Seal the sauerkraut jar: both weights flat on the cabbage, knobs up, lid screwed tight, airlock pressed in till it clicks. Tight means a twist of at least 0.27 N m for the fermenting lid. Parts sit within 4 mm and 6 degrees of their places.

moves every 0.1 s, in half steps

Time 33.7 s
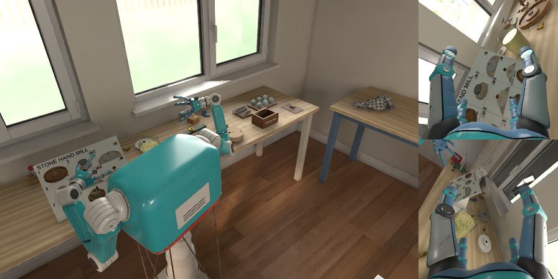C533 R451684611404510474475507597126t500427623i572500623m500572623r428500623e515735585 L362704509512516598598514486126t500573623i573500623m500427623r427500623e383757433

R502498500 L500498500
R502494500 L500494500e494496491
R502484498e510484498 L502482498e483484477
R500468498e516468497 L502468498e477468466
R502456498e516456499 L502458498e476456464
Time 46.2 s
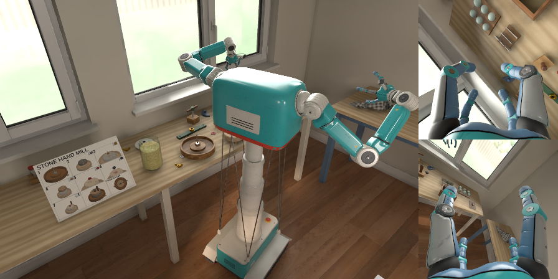C533 R697649586473510596596507526126t500427623i572500623m500572623r428500623e668697513 L535669735515586549555534424062t500538623i537500623m500463623r463500623e460644694

hold
R498498498 L500498500
hold
hold
hold
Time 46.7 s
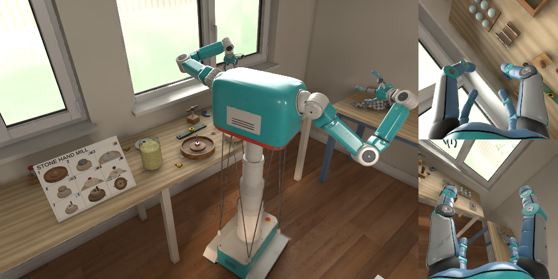C533 R696649588472510595596507528126t500427623i572500623m500572623r428500623e670697516 L532669734514586550557534425062t500538623i537500623m500463623r463500623e457644692

hold
hold
L493508504498498500500t500491500i492500500m500508500r508500500 B500500500
L481524508496496499500t500496499i495500499m500505499r505500499
L467550519494494499500t500487497i481500495m500519495r519500495
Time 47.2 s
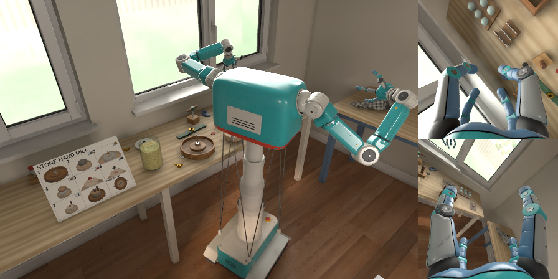C533 R697649589472511595596508528126t500427623i572500623m500572623r428500623e671697517 L530674737513587548559532426051t500532623i532500623m500468623r468500623e456644691

L450570523494490499500t500495500i495500500m500505500r505500500
R496496493 L440588527495486497500i498500501m500502501r502500501
L435602534496480499500t500498500i497500500m500503500r503500500
L434606538498478500500t500486495i480500492m500520492r520500492
R500498500 L434608536500476500500t500497499i496500499m500504499r504500499
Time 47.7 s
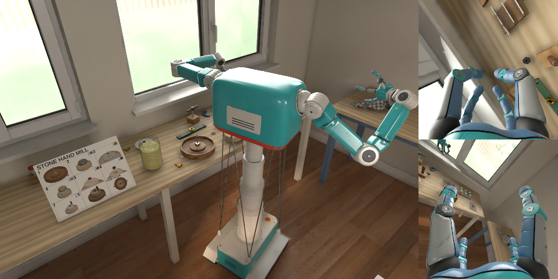C533 R697649588472510595596508528126t500427623i572500623m500572623r428500623e670697516 L513700745506589546570529435023t500520620i517500619m500483619r483500619e448649683

L431606533500476498500t500503502i506500503m500494503r494500503
L431608533495476497500t500508503
L432608534485476495500
L432606536473478495500
L438596535460480496500i501500500m500499500r499500500
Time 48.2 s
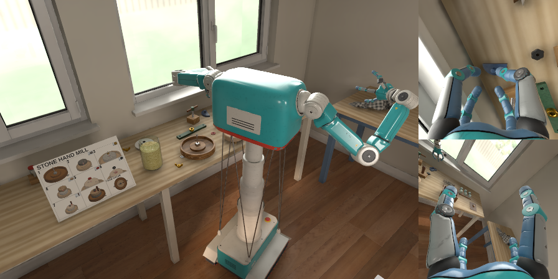C533 R696649588472510595596507528126t500427623i572500623m500572623r428500623e670697516 L494730754500595532584517449040t500527623i526500623m500474623r474500623e448664681

L445588532454482495500
L452580526458486496500
L457572521465488499500
L468554513478492501500
L479538506488494500500
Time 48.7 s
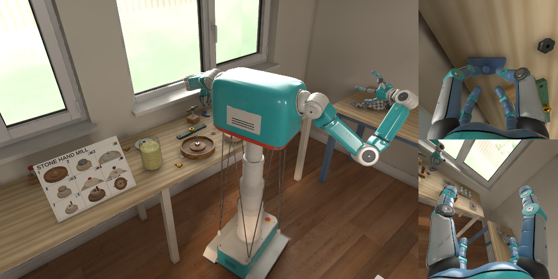C533 R696649588472511595596507528126t500427623i572500623m500572623r428500623e670697516 L484749760501600501589500455040t500527623i527500623m500473623r473500623e466677691

L486518503
R498498500 L494506499
hold
hold
L498496500
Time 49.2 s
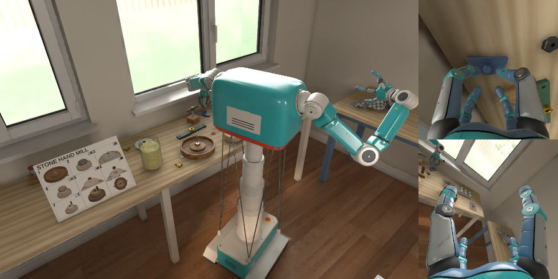C533 R696649588472510595596507528126t500427623i572500623m500572623r428500623e670697516 L483751760500600500590500456040t500527623i527500623m500473623r473500623e468678692

hold
L498500500t500498500i498500500m500502500r502500500
L498508500t500494498i490500497m500510497r510500497
L498520500t500499500i498500500m500502500r502500500
L498534502t500495498i492500497m500508497r508500497
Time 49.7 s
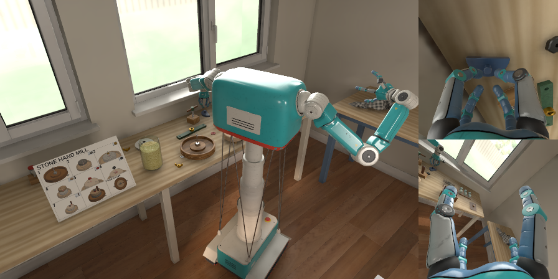C533 R696649588472510595596507528126t500427623i572500623m500572623r428500623e670697516 L482753760501600500590500456031t500523622i521500622m500479622r479500622e470679692

L498540502500502502500t500486494i481500491m500519491r519500491
L498540500t500501500i500500501m500500501r500500501
L498536498t500497499i494500498m500506498r506500498
L498528498t500507504i511500505m500489505r489500505
L500516498
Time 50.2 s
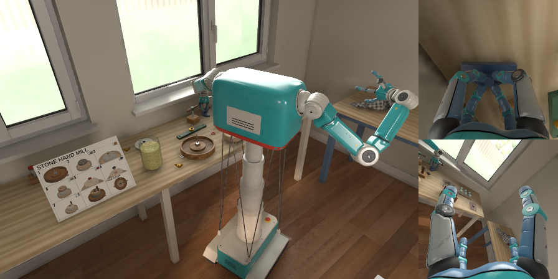C533 R696649588472510595596507528126t500427623i572500623m500572623r428500623e670697516 L482764761500600500590500456023t500520622i517500621m500484621r484500621e478683693

L500508498i510500503r491500503
Li505500501m500496501
Li502500500
Lr499500500
hold
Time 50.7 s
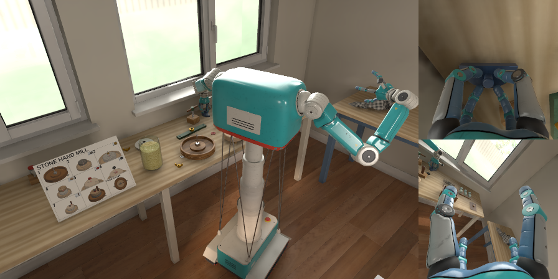C533 R696649588472510595596507528126t500427623i572500623m500572623r428500623e670697516 L482765761500600500590500456031t500522623i523500623m500478623r477500623e479684694

hold
L498496500
hold
hold
Lt500498500i499500500m500502500r502500500
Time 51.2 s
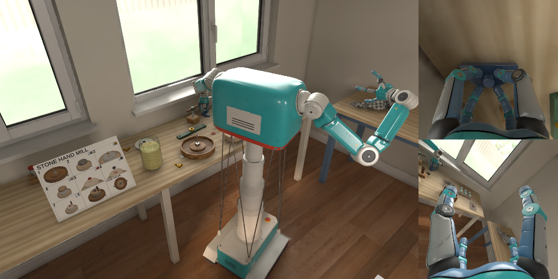C533 R696649588472510595596507528126t500427623i572500623m500572623r428500623e670697516 L482765761500600500590500456031t500522623i523500623m500478623r477500623e479684694

L500496498t500495500i496500500m500505500r505500500
hold
Lt500495500i496500500m500505500r505500500
Lt500495500i496500500m500505500r505500500
Lt500495500i496500500m500505500r505500500
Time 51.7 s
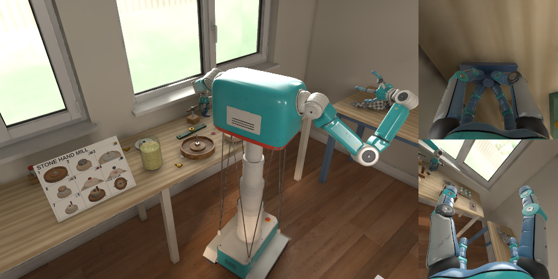C533 R696649588472510595596507528126t500427623i572500623m500572623r428500623e670697516 L482765761500600500590500456018t500516623i518500623m500484623r483500623e479684694

Lt500500499i496500500m500505500r505500500
Lt500501500i496500500m500503500r505500500
Li495500501m500500499r503500500
Lt500494498i493500497m500508496r507500496
Lt500487494i484500491m500518490r517500490
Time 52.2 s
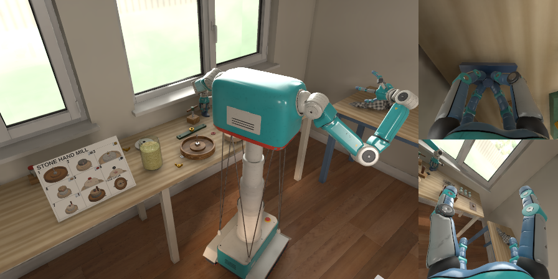C533 R696649588472510595596507528126t500427623i572500623m500572623r428500623e670697516 L482765761500600500590500456015t500515623i515500624m500486623r487500623e479684694

Lt500482490i476500483m500526484r525500483
Lt500483490m500525484
L500490500
L500482500i479500487
L504466501500502500500
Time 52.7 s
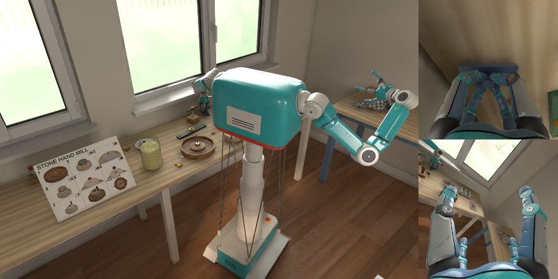C533 R696649588472510595596507528126t500427623i572500623m500572623r428500623e670697516 L482763761500600500589500455010t500512622i513500622m500489622r489500622e478683693

L511450502500504500500
L528432508500506500500
L550418514500510500500
L567410519500516500500
L576410521500518500500e519462525
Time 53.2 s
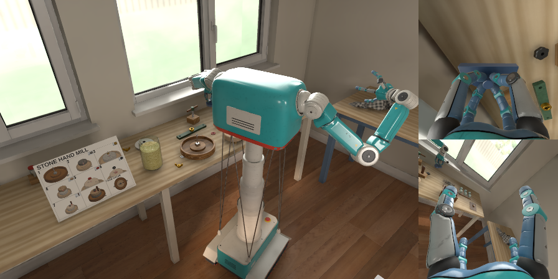C533 R696649588472510595596507528126t500427623i572500623m500572623r428500623e670697516 L494743764499600500584501446010t500512622i513500622m500489622r489500622e474677695

L580414522500518498500e534464528
L581416524500518498500e547466529
L578426523500516500500
L573438520500512500500
L556458515500508500500
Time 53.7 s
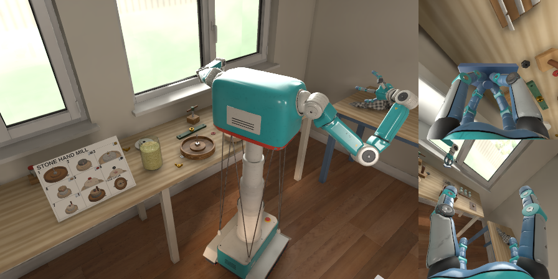C533 R696649588472510595596507527126t500427623i572500623m500572623r428500623e670697516 L515724770500600501576500435010t500512622i513500622m500489622r489500622e487668703

L535478509500506500500
L517492503i480500488m500523484r522500486
hold
hold
hold
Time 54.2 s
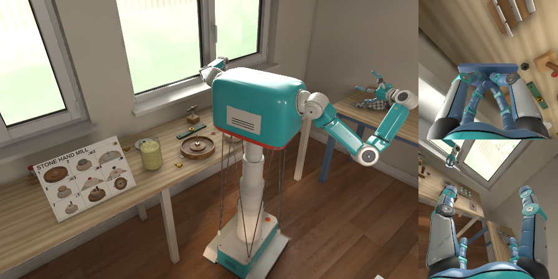C533 R696649588472510595596507528126t500427623i572500623m500572623r428500623e670697516 L519723771500600500575500434010t500512622i513500622m500489622r489500622e491666704

B498500499
B493500497
B487500494
B481500490
B475500487
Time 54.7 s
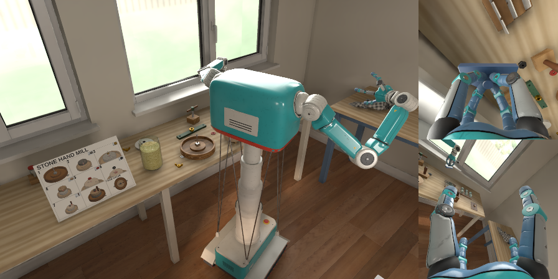C533 R692649582473511596596508526126t500427623i572500623m500572623r428500623e666697511 L517723767500600500574500433010t500512622i513500622m500489622r489500622e489666700

B469500484
B463500480
R497496495 L500494498 B458500477
L499494496 B453500474
B448500470
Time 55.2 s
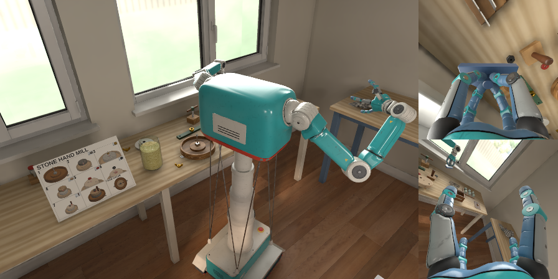C533 R678649557478510597597508522126t500427623i572500623m500572623r428500623e649697490 L512723751500600500571500429010t500512622i513500622m500489622r489500622e481666687

L500496498t500484490i481500489m500524484 B444500467
B440500464
B436500461
B434500458
B432501455
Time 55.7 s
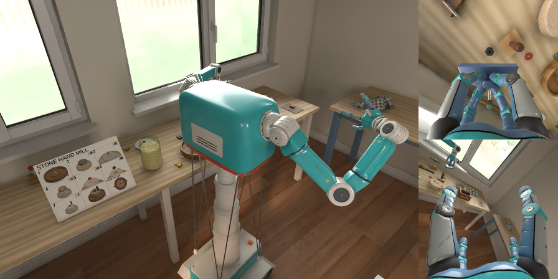C533 R656649525485510598599507515126t500427623i572500623m500572623r428500623e620697458 L505723731500600500565500424010t500512622i513500622m500489622r489500622e469666668

R500498498 B429501453
L502496498 B428501454
B428501453
B426501452
B426501453
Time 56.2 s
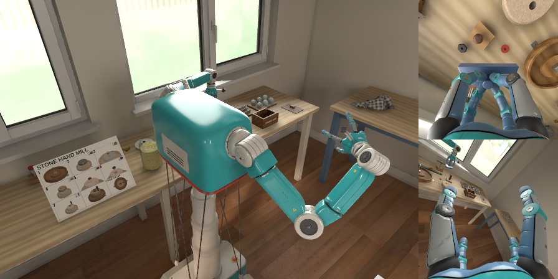C533 R620649481497510599600507502126t500427623i572500623m500572623r428500623e581697421 L495723703500600500556500417010t500512622i513500622m500489622r489500622e454666647

B427501453
B428501453
B430501454
B432502453
B434502455
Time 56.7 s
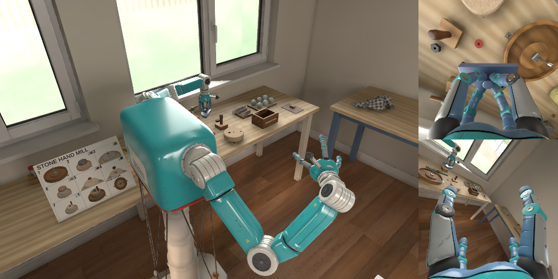C533 R584649444508510599599507491126t500427623i572500623m500572623r428500623e538697390 L485723679500600500546500411010t500512622i513500622m500489622r489500622e437666628

B437501458
Li482500490m500524483 B442501460
B445501460
B450501463
B455501465
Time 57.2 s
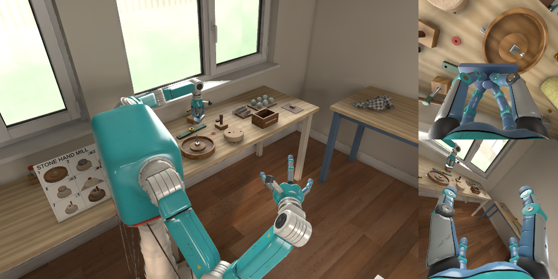C533 R554649419516510598598507483126t500427623i572500623m500572623r428500623e502697368 L474723662500600500539500408010t500512622i513500622m500489622r489500622e422666614

L500498502 B459501467
B465500469
B471500471
B476500472
B482500476
